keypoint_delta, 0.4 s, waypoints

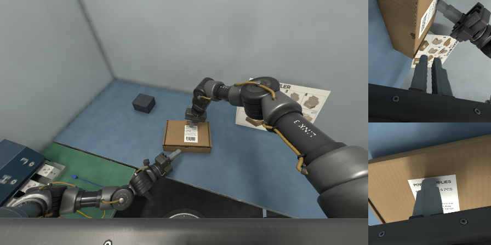R 43 661 496, -21 98 1, 98 21 -4, 0. L -28 627 301, 68 18 71, 1 -97 24, 9. Base. Head 0 52. Camera 752, 0 79 62, 100 0 0

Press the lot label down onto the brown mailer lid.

R499482455495498499504500499 L500500501501496500501504498 B500500500
